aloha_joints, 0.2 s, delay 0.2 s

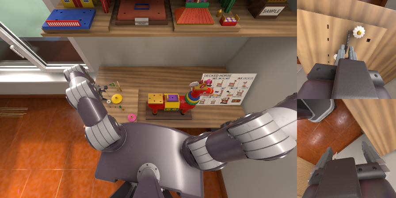R joints 57 25 42 109 11 3 -137, 218 -423 211, 2 -1 -100, 93 -36 2, 94. L joints 43 72 22 60 0 26 57, 396 503 83, 0 1 -100, 98 17 0, 16. Torso joints 866. Base. Camera 5 11 962, 45 8 -89, 17 -99 0
[0.751, 1.250, 0.385, 1.046, -0.008, 0.456, 1.001, 0.17, 0.990, 0.432, 0.740, 1.905, 0.200, 0.048, -2.394, 1.00, 0.866, 0.000, 0.000, 0.000]

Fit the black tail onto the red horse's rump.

[0.752, 1.277, 0.382, 1.026, -0.008, 0.450, 0.999, 0.17, 0.991, 0.432, 0.740, 1.905, 0.201, 0.048, -2.394, 1.00, 0.866, 0.000, 0.000, 0.000]
